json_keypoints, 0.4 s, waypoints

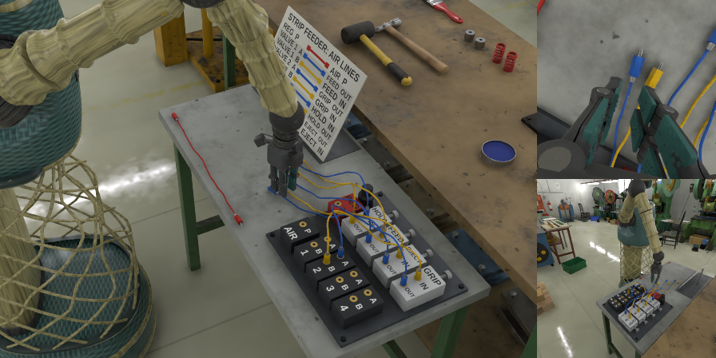R 689 -205 795, -1 1 -100, 79 61 -1, 23. Base. Camera 431 -1490 2052, 12 72 -69, 99 -16 0
{"arm": {"points": [690.9, -205.6, 914.6, 672.3, -217.5, 794.8, 706.1, -191.7, 794.5]}, "base": [0.0, 0.0, 0.000]}

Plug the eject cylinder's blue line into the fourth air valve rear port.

{"arm": {"points": [678.2, -198.0, 883.2, 659.7, -210.3, 763.3, 693.1, -183.9, 763.1]}}
